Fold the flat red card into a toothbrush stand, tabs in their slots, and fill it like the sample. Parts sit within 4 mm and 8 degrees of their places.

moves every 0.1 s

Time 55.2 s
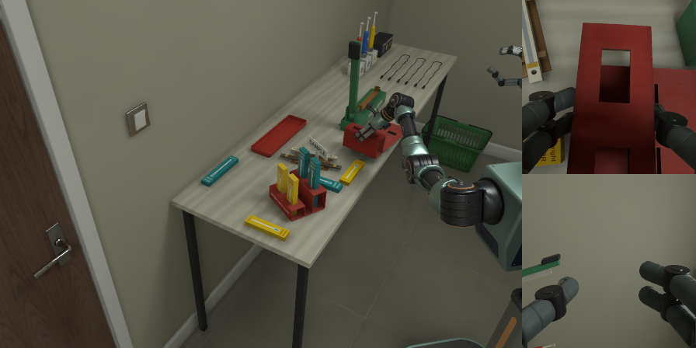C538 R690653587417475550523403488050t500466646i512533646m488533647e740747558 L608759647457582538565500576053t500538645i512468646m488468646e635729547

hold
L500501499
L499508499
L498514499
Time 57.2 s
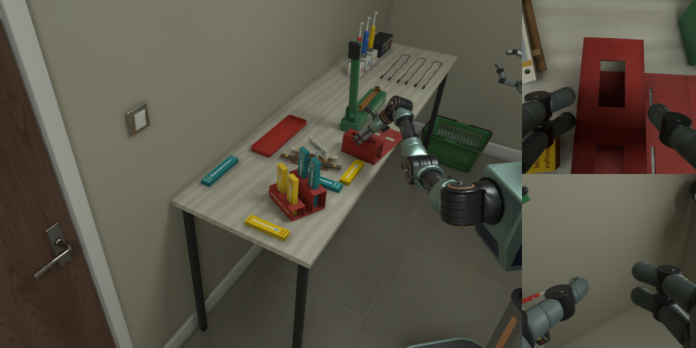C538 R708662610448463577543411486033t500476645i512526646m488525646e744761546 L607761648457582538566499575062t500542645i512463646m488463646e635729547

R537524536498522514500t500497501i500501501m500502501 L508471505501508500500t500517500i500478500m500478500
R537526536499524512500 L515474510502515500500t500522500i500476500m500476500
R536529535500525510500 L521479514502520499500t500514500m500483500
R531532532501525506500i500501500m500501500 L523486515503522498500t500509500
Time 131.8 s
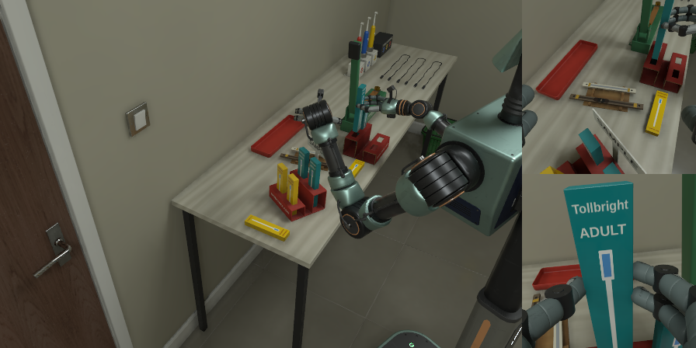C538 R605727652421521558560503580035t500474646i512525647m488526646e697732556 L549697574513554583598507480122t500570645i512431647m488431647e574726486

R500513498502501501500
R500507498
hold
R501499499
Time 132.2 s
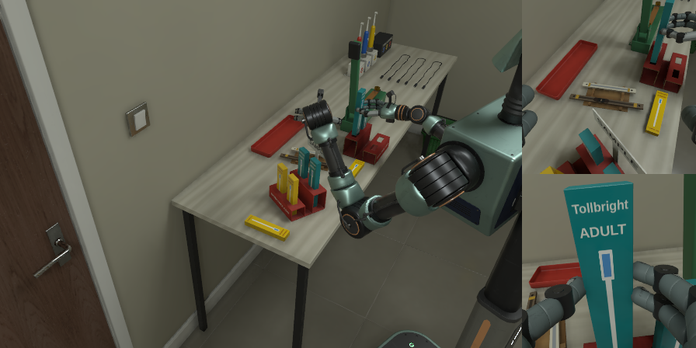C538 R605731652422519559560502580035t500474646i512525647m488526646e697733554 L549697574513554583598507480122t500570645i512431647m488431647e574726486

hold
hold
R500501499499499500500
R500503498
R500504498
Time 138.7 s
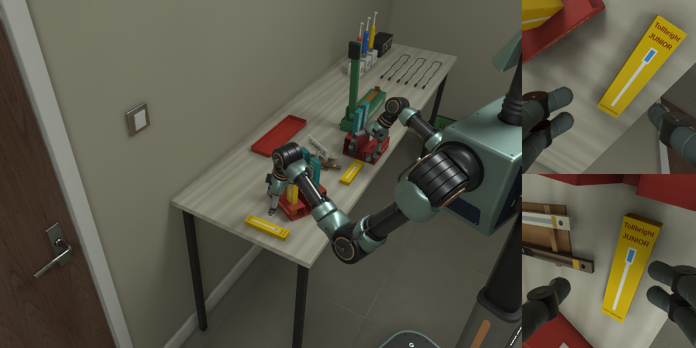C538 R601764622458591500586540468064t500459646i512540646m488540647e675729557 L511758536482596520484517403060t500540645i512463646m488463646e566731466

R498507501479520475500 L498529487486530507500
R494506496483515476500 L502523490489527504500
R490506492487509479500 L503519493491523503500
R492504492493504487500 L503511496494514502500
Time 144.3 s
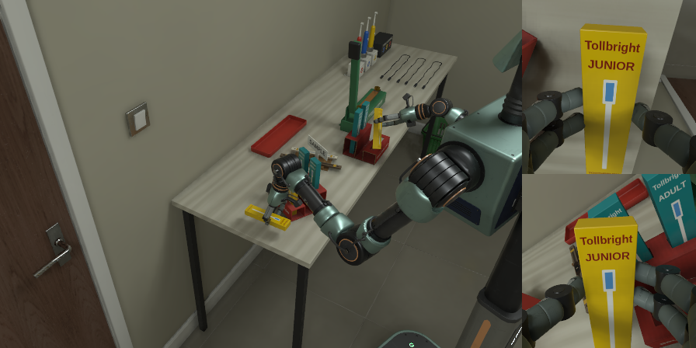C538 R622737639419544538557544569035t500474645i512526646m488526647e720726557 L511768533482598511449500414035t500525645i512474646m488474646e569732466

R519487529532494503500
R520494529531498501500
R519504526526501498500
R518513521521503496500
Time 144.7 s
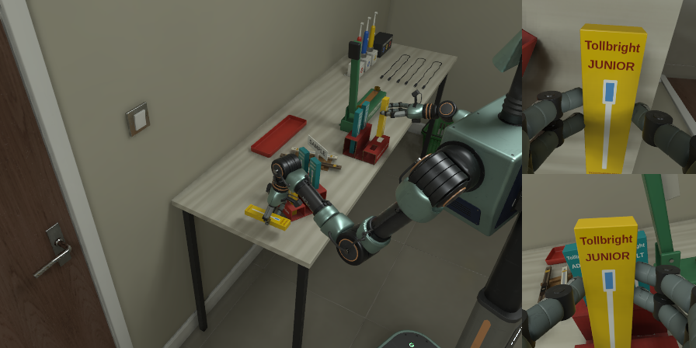C538 R630734651416525549553511584035t500474645i512526646m488526647e726723558 L511768533482598511449500414035t500525645i512474646m488474646e569732466

R513513512514502496500
R506507505
R501500500
R500499498500501500500
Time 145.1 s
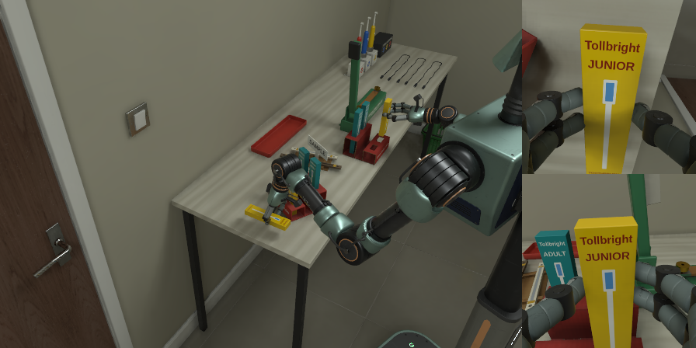C538 R633738655418521553555499584035t500474645i512526646m488526647e725724558 L511768533482598511449500414035t500525645i512474646m488474646e569732466

R500499498
hold
hold
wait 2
R499498498 L499500499
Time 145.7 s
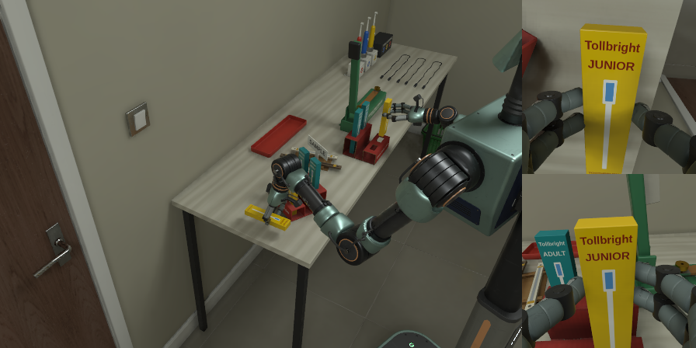C538 R633738655419521554555499583035t500474645i512526646m488526647e725724557 L511769533482598511449500414035t500525645i512474646m488474646e569732466

hold
hold
R500499499
R499505500
R498511500501500501500
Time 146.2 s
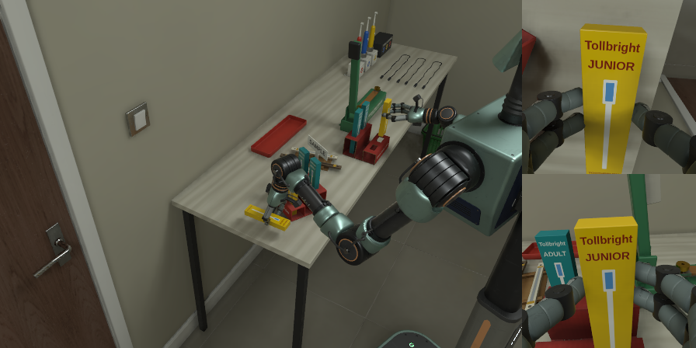C538 R632739655419521554555499583035t500474645i512526646m488526647e724725557 L511769533482598511449500414035t500525645i512474646m488474646e569732466

R498513499
R499511499
R500505499
hold
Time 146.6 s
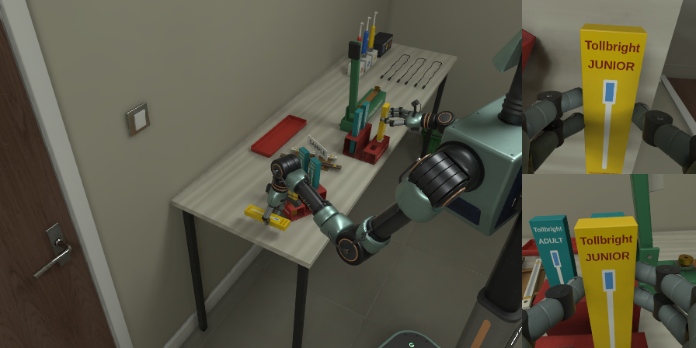C538 R632744655418520554555499583035t500474645i512526646m488526647e722726556 L511769533482598511449500414035t500525645i512474646m488474646e569732466

hold
R501499499
R501501499
R502502499500501500500
R501502499
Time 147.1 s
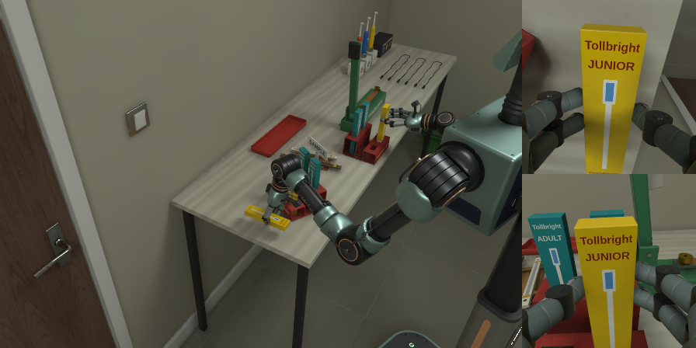C538 R632745656419520555556499583035t500474645i512526646m488526647e722727556 L511769533482598511449500414035t500525645i512474646m488474646e569732466

R501501499
R500502499
R500503499
R500503499
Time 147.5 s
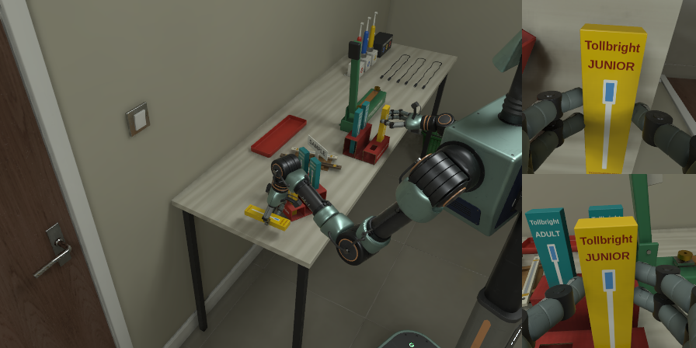C538 R632746656419520555556499583035t500474645i512526646m488526647e721727555 L511769533482598511449500414035t500525645i512474646m488474646e569732466

R501502499
R501501499
hold
hold
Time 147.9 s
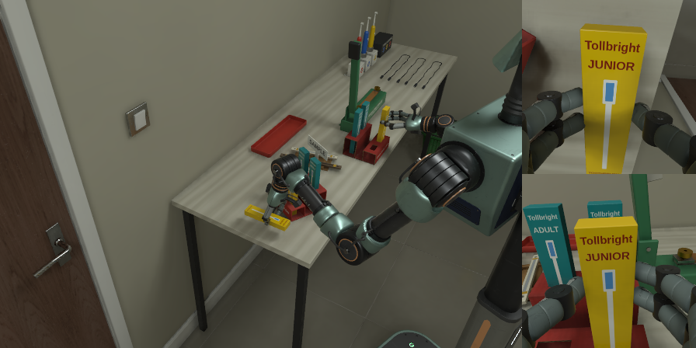C538 R632747656419520555556499583035t500474645i512526646m488526647e721727555 L511769533482598511449500414035t500525645i512474646m488474646e569732466

hold
R500509499
R500519499
R500521498
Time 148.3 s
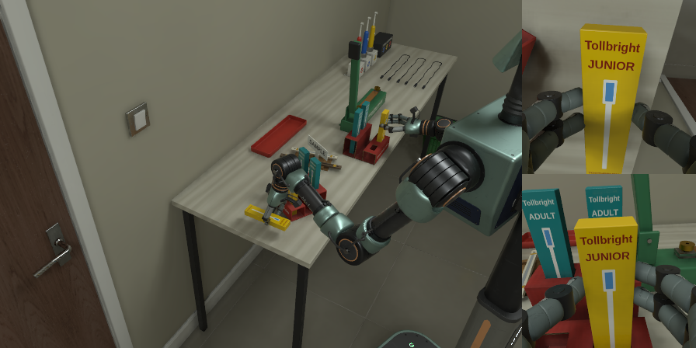C538 R632753656419520555556499583035t500474645i512526646m488526647e719728555 L511769533482598511449500414035t500525645i512474646m488474646e569732466

R500519498
R500514499
R500507499
R501503499
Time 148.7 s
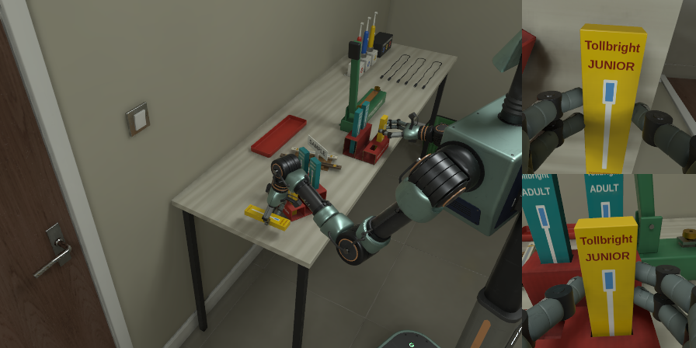C538 R632758656419520555556499583035t500474645i512526646m488526647e716730554 L511769533482598511449500414035t500525645i512474646m488474646e569732466

hold
hold
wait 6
Rt500506499i500494499m500494499
Rt500501500i500499500m500499500
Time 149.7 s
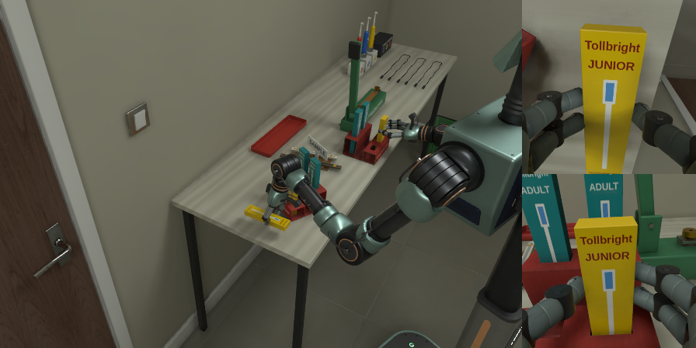C538 R632758656419520555556499583035t500474645i512526646m488526647e716730554 L511769533482598511449500414035t500525645i512474646m488474646e569732466

Rt500499500i500501500m500501500
Rt500498500i500503500m500503500
Rt500497500i500504500m500504500
Rt500494500i500506500m500506500
Rt500493500m500506500
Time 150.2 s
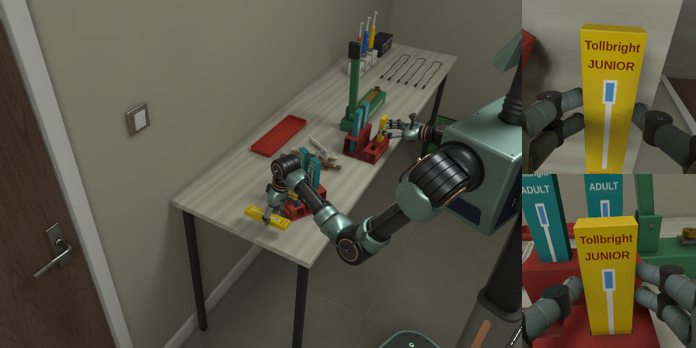C538 R632758656419520555556499583043t500470646i512530647m488530647e716730554 L511769533482598511449500414035t500525645i512474646m488474646e569732466

Rt500495500i500504500m500504500
hold
hold
R503498497
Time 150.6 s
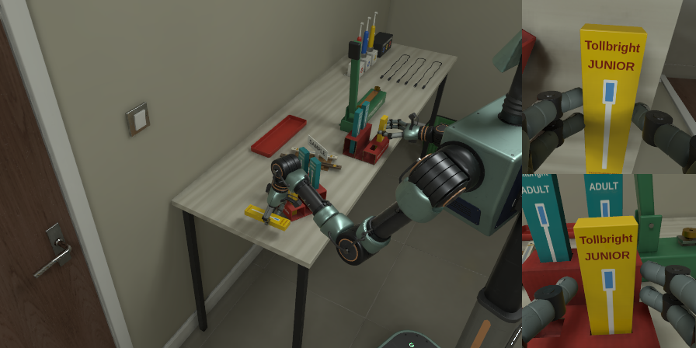C538 R632758656419520555556499583051t500465646i512534647m488534647e716730554 L511769533482598511449500414035t500525645i512474646m488474646e569732466

R509497493 Lt500491498m500509498
R516495489
R520494486
R518494487
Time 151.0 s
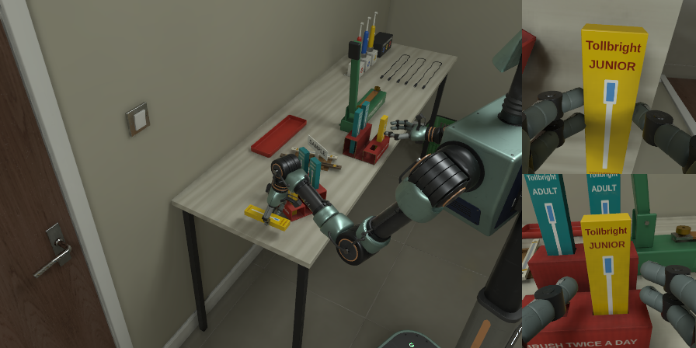C538 R639757651419520555556499583051t500465646i512534647m488534647e724728552 L511769533482598511449500414035t500526646i512474646m488474646e569732466

R510496492
hold
hold
hold
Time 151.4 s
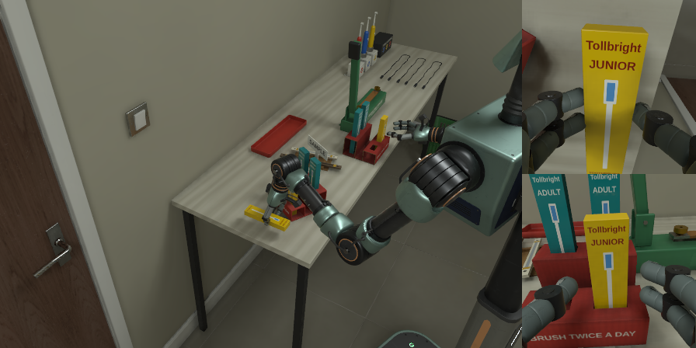C538 R640756650419520555556499583051t500465646i512534647m488534647e727727551 L510769533482598511449500414035t500526646i512474646m488474646e569732466

hold
R509498492500499498500 L512494494509492498500
R517498485501497496500 L523490490518484496500
R519494476502495494500 L531486485523479494500
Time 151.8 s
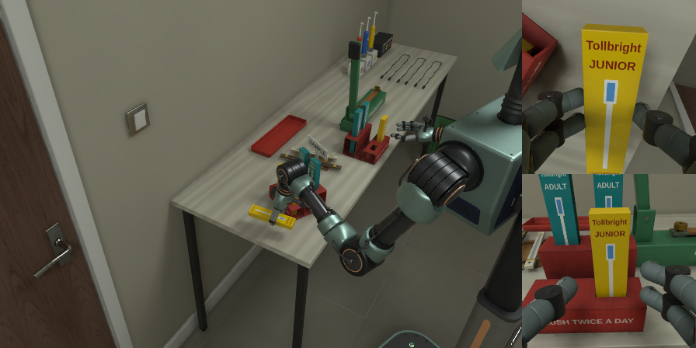C538 R645756647418523553554496584051t500465646i512534647m488534647e732725550 L517766531483596524462516409035t500526646i512474646m488474646e571735459

R515490470502493494500 L535484483525477492500
R504486468502491495500 L537482483525477489500
R493484470503490497500 L538481484524477486500
R485483472505490499500 L539479483523478483500
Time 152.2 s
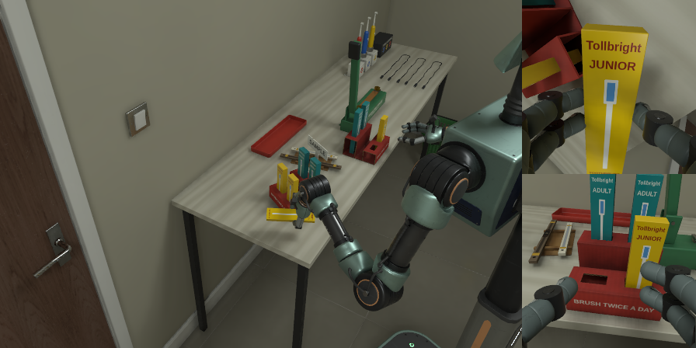C538 R646751635415527544544491590052t500465646i512534647m488534647e744717548 L531759526484586548494548412035t500526646i512474646m488474646e575736432

R482483473505490500500 L540478483522479482500
R483483474505490500500 L539478483520481481500
R486484477504491500500 L536479485517484482500
R492490486503495500500 L521487492510491488500
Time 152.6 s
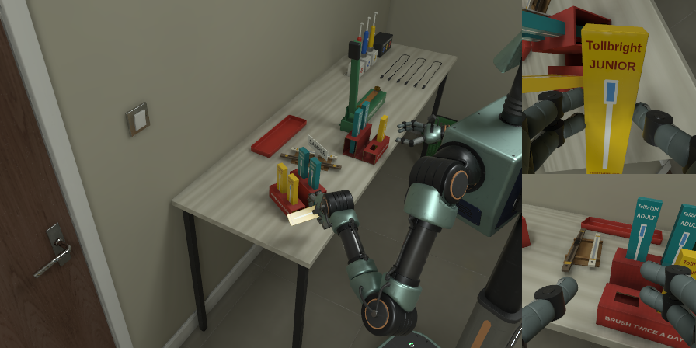C538 R638744623409524533530483594052t500465646i512534647m488534647e746715548 L549749519489572569534568435035t500526646i512474646m488474646e574725405

L507495498
R499500500
hold
L500500499
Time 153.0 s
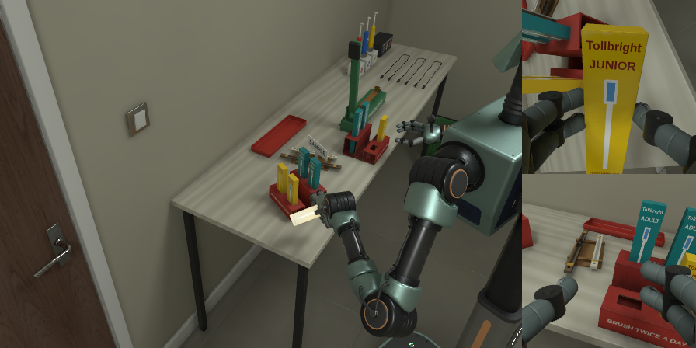C538 R638744623409524533530483594052t500465646i512534647m488534647e746715548 L549749519490571570536568436035t500526646i512474646m488474646e573723403

hold
hold
L501500498
R500499499
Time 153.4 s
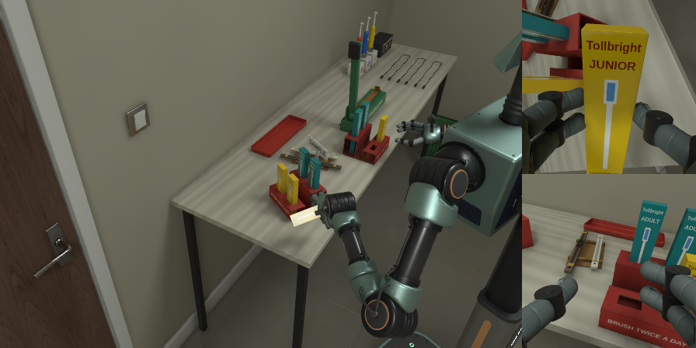C538 R638744623409524533529483594052t500465646i512534647m488534647e746715548 L549749519490571570536568436035t500526646i512474646m488474646e574723403

hold
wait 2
B500497501
B500493503
B500488506
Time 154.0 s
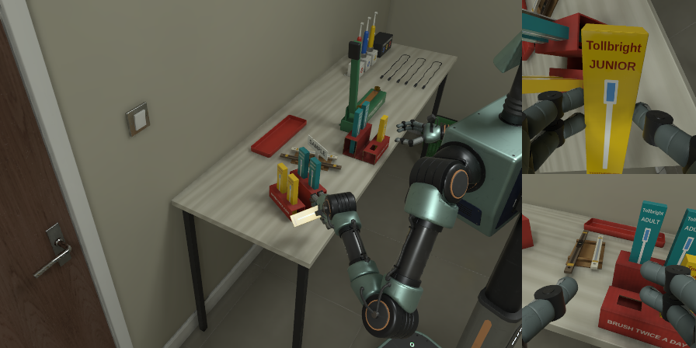C538 R638744623409524533529483594052t500465646i512534647m488534647e747715549 L549749519490571570536568436035t500526646i512474646m488474646e575723403

B500483509
B501478511
R502499500 B501472513
B501468516
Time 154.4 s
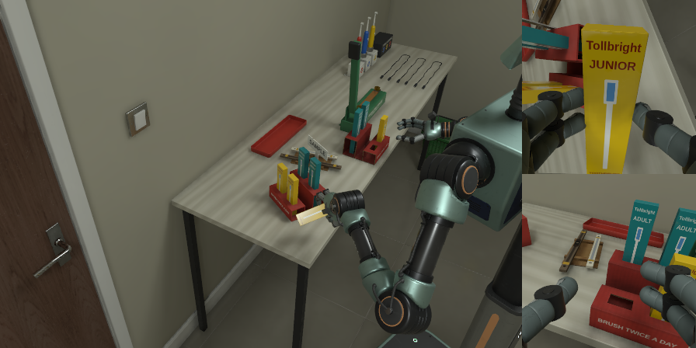C538 R640744628408524530526483595052t500465646i512534647m488534647e751715557 L555749521488571569538568437035t500526646i512474646m488474646e584723406

B501464518
B501459520
B501455522
B502452524
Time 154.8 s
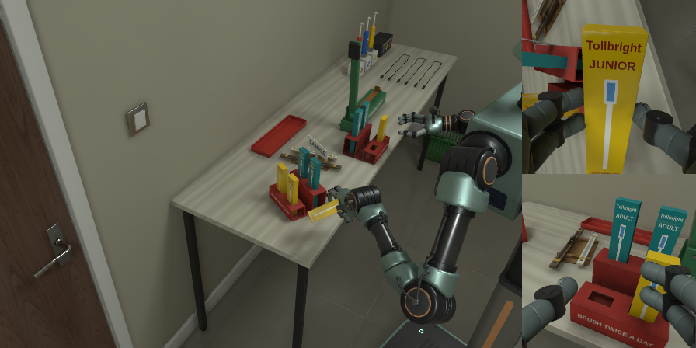C538 R644744638406524524521483596052t500465646i512534647m488534647e759715573 L565749526484571568542568440035t500526646i512474646m488474646e601723413

B502448526
B502443528
B502439530
B502438531
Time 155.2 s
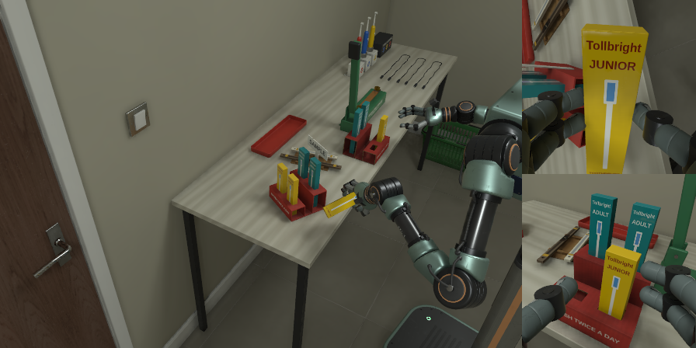C538 R648744652404524517513483598052t500465646i512534647m488534647e768715597 L579749534478571567547568443035t500526646i512474646m488474646e623723424

B503434533
B503433533
B503429535
B503429536
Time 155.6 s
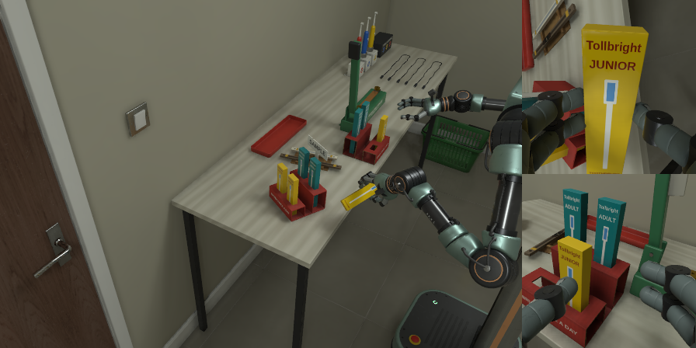C538 R651744666403524508504483598052t500465646i512534647m488534647e776715626 L593749543472571565552568448035t500526646i512474646m488474646e650723439

B504427537
B504425538
B503425537
B503423538
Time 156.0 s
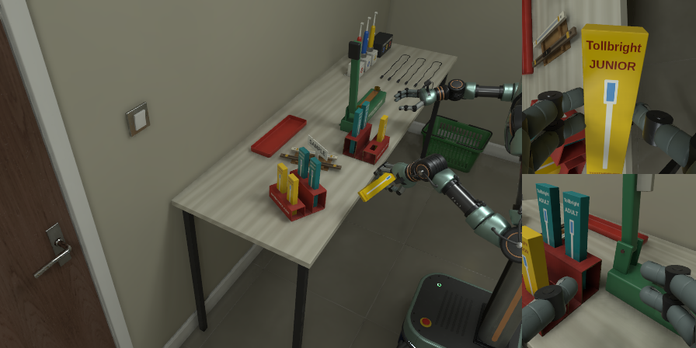C538 R653744688403524496492483598052t500465646i512534647m488534647e782715659 L611749558465571561558568454035t500526646i512474646m488474646e677723460

B503423538
B504423538
B503426537
B503426537
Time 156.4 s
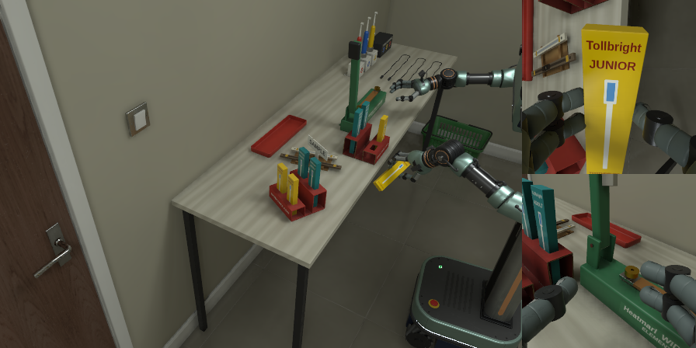C538 R653744708404524485481483597052t500465646i512534647m488534647e784715694 L626749574458571556562568461035t500526646i512474646m488474646e703723484

B503427536
B504428536
B503428536
B503432534
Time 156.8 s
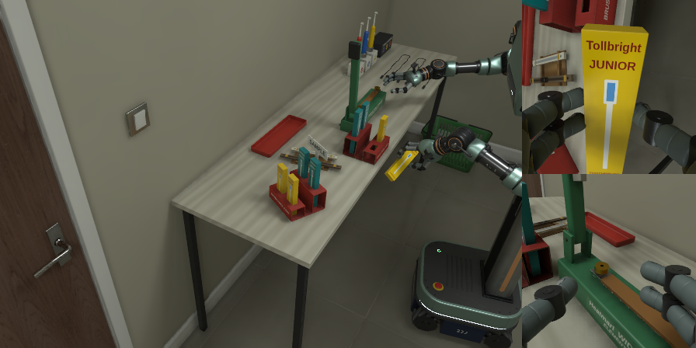C538 R651744726406524475470483594052t500465646i512534647m488534647e782715727 L638749590452571551566568468035t500526646i512474646m488474646e724723509

B503434532
B503438531
R500498497500500500500 B502439531
B502443529
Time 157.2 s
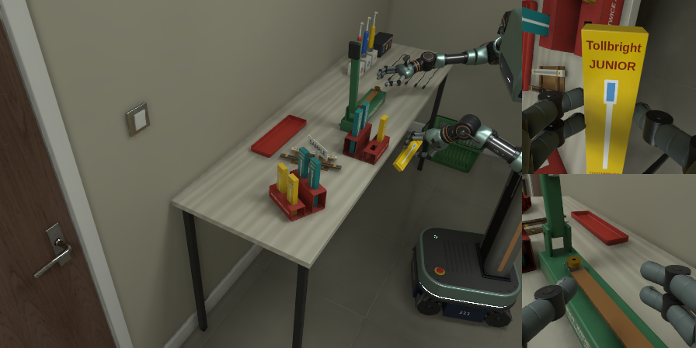C538 R647744743409524466462483591052t500465646i512534647m488534647e778715755 L647749606447571547569568474035t500526646i512474646m488474646e741723533

B502447526
B502450524
B501454522
R500499498 B501459521
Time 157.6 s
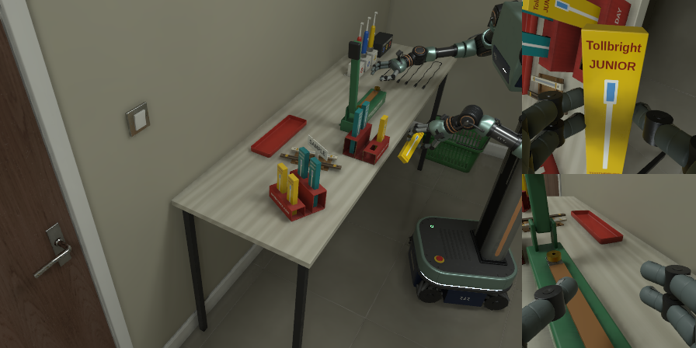C538 R644744754411524460456483588052t500465646i512534647m488534647e773715777 L652749618444571543570568479035t500526646i512474646m488474646e752723553

B501463519
B501468516
B500471514
B500477512
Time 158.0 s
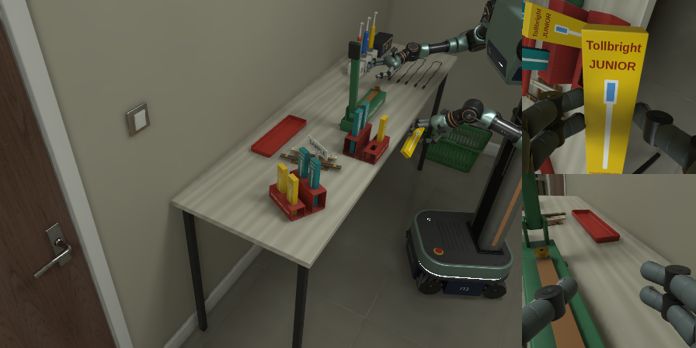C538 R640744763414524455451483585052t500465646i512534647m488534647e768715792 L656749628442571540572568483035t500526646i512474646m488474646e759723567

L501499498 B500482509
B501487506
B500492504
hold
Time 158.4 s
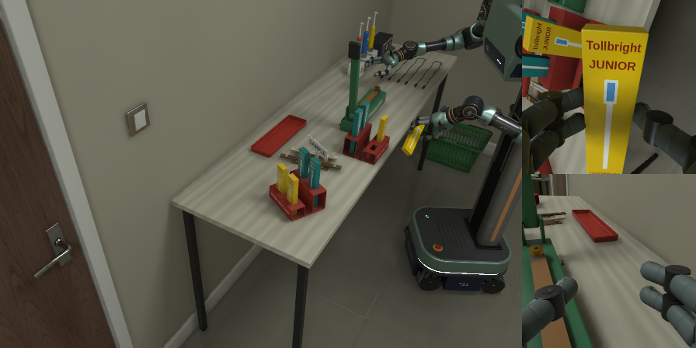C538 R638744767415524453449483584052t500465646i512534647m488534647e766715798 L658749632441571538572568485035t500526646i512474646m488474646e761723573

hold
hold
L487492501511494500500
L472485503522488500500
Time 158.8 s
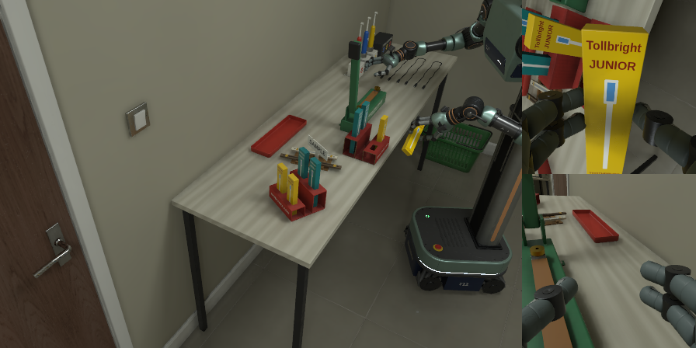C538 R639744766415524453449483584052t500465646i512534647m488534647e766715798 L656748631440569541572568491035t500526646i512474646m488474646e760723572

L464481503528485499500
L464480502530484498500
L464478500533484498500
L467479500533484498500
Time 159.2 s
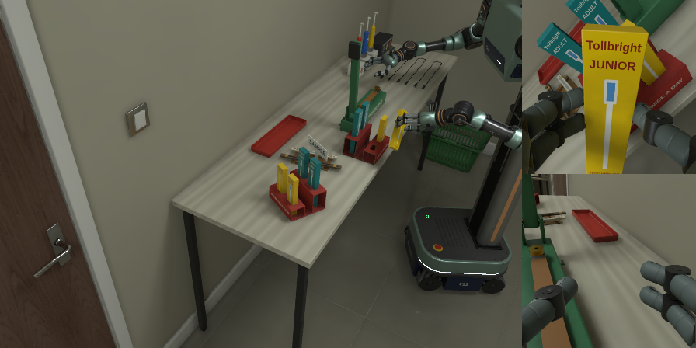C538 R638744766415524453449483584052t500465646i512534647m488534647e766715798 L640739633431550552571560537035t500526646i512474646m488474646e752724572

L470482500532485497500
L471485502533485497500
L475494505533486496500
L480504510531487495500
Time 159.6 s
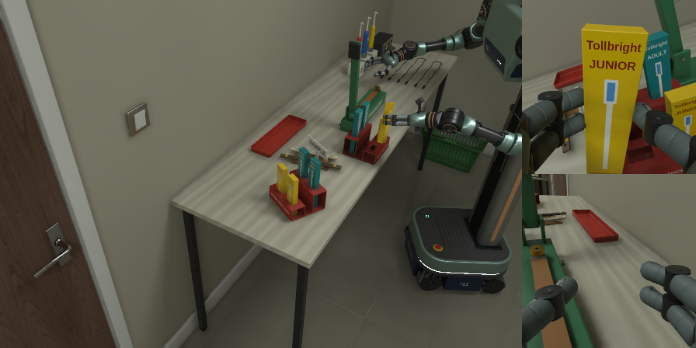C538 R638744766415524453449483584052t500465646i512534647m488534647e766715798 L627733634421528555561529573035t500526646i512474646m488474646e749730581

L488516515526490492500
L495523518519494491500
L500516513510498495500
hold
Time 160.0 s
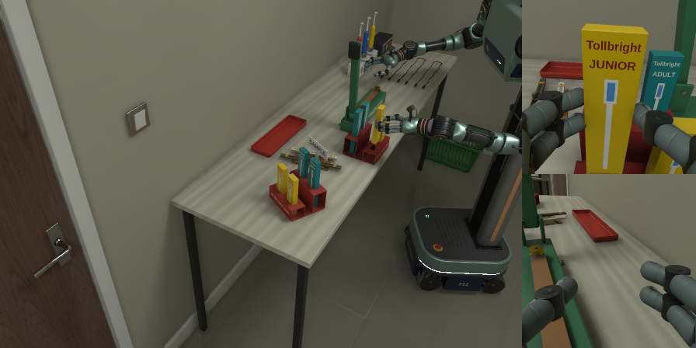C538 R638744767415524453449483584052t500465646i512534647m488534647e766715798 L623740640418520554555500584035t500526646i512474646m488474646e749737597

L501500499
hold
L501500499
L501505499500500499500
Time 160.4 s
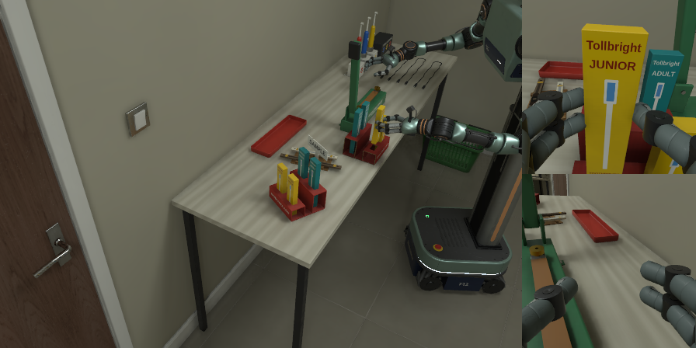C538 R638744766415524453449483584052t500465646i512534647m488534647e766715798 L623741640418520554555500584035t500526646i512474646m488474646e749737597

L501511499
L500514499
L500513499
L500508499
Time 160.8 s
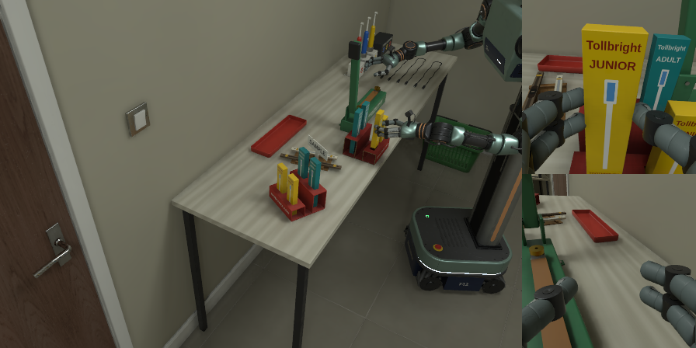C538 R638744767415524453449483584052t500465646i512534647m488534647e766715798 L623746640418521554555499584035t500526646i512474646m488474646e749738598

L501502499
hold
hold
L501500500
L501502500
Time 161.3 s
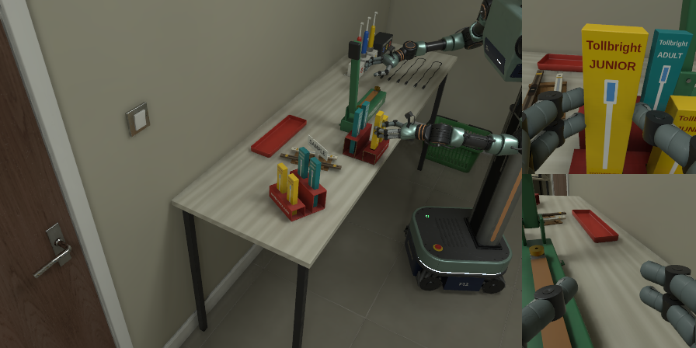C538 R638744766415524453449483584052t500465646i512534647m488534647e766715798 L623747640418521554555499584035t500526646i512474646m488474646e749738599

L501503500
L501503500
L501504500
L501504499
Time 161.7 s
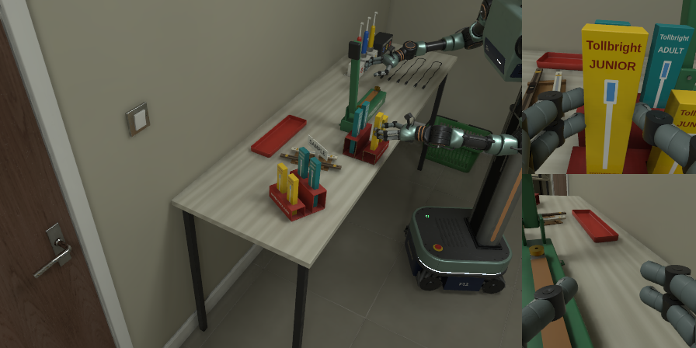C538 R638744767415524453449483584052t500465646i512534647m488534647e766715798 L623749640418521554555499584035t500526646i512474646m488474646e750738599

L501503499
hold
hold
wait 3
L500498500
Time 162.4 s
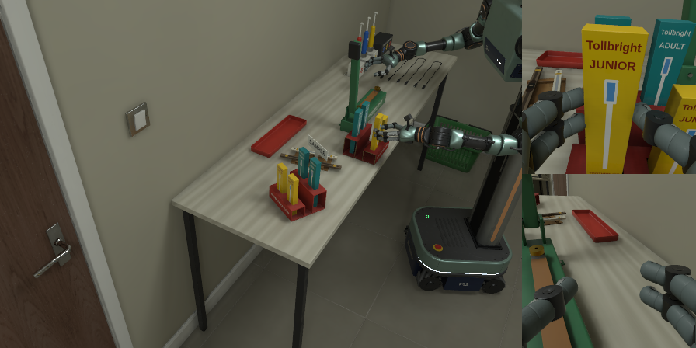C538 R638744767415524453449483584052t500465646i512534647m488534647e766715798 L623750640418521554555499584035t500526646i512474646m488474646e750738600

hold
hold
hold
L501510499
L501520499
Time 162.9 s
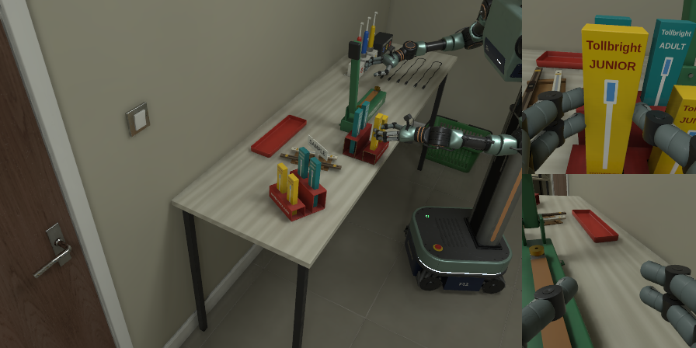C538 R638744767415524453449483584052t500465646i512534647m488534647e766715798 L623751640418521554555499583035t500526646i512474646m488474646e749738600

L501522499
L501519500
L502514500
L502508499
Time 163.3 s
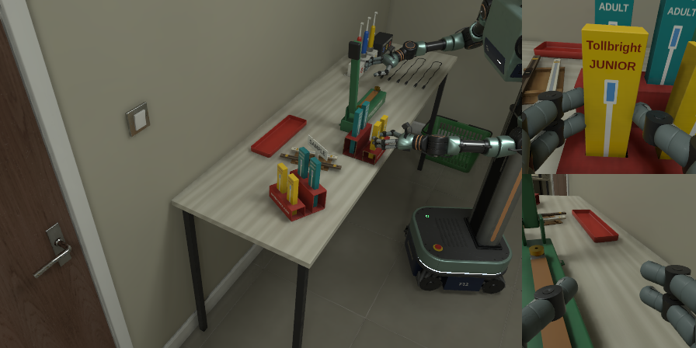C538 R638744767415524453449483584052t500465646i512534647m488534647e766715798 L623760640418521554555499584035t500526646i512474646m488474646e749739603

L501504499
hold
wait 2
Lt500495499i500504499m500504499
Lt500501500i500501500m500501500
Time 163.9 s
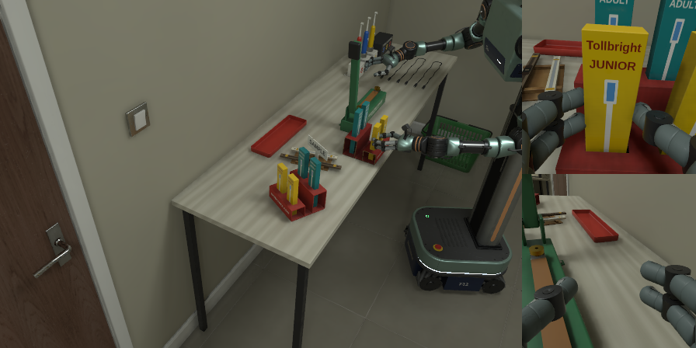C538 R638744767415524453449483584052t500465646i512534647m488534647e766715798 L623761640418521554555499584035t500526646i512474646m488474646e749739603

Lt500502500i500498500m500498500
Lt500502500i500497500m500497500
Lt500503500i500496500m500496500
Lt500507500i500493500m500493500
